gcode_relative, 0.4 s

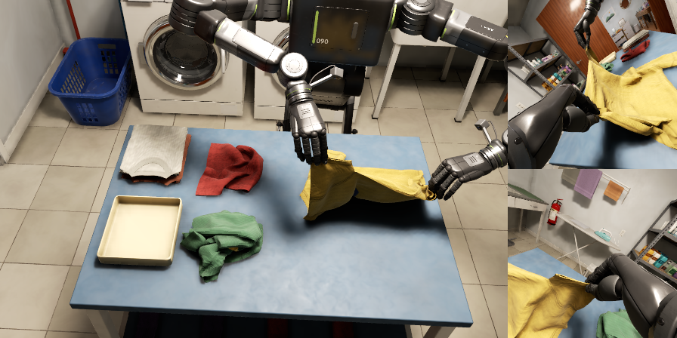R 555 -28 234, 31 28 -91, 91 19 37, 0, tips 15 42 125, 22 52 126, 4 50 127, -12 47 122, -28 49 109. L 500 284 110, 17 -40 -90, -35 83 -44, 0, tips 15 -43 124, 22 -55 127, 5 -51 125, -13 -47 122, -28 -49 109. Base. Camera 1363 -101 1034, -68 -7 -73, -12 99 2

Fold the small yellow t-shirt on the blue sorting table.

T1 G91 G1 X24.6 Y10.6 Z-24.0 A-1.1 B-1.4 C-1.9 S0.0
T2 G91 G1 X32.5 Y7.3 Z-32.4 A-1.0 B-0.1 C0.1 S0.0
